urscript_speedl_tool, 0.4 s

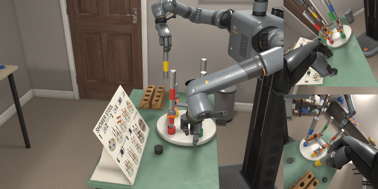R 122 522 1554, 1 100 1, 16 1 -99, 19, tips 17 29 123, 25 64 124, 6 66 124, -14 42 57. L 181 684 951, 0 100 0, 16 0 -99, 49, tips 17 -14 124, 26 -79 125, 6 -80 124, -13 -41 67. Base. Camera 916, -1 46 89, 100 3 0

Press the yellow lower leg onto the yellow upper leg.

speedl(in_tool([0.039, 0.194, -0.081, -0.01, 0.00, 0.00]), a=5) # right
rq_move(243) # right
set_thumb([0.000, 0.000, 0.000]) # right
set_index([0.000, 0.000, 0.000]) # right
set_middle([0.000, 0.000, 0.000]) # right
set_ring([0.000, 0.000, 0.000]) # right
speedl(in_tool([0.000, 0.000, 0.000, 0.00, 0.00, 0.00]), a=5) # left
rq_move(126) # left
set_thumb([0.000, 0.000, 0.000]) # left
set_index([0.000, 0.000, 0.000]) # left
set_middle([0.000, 0.000, 0.000]) # left
set_ring([0.000, 0.000, 0.000]) # left
set_base([0.000, 0.000, 0.000])
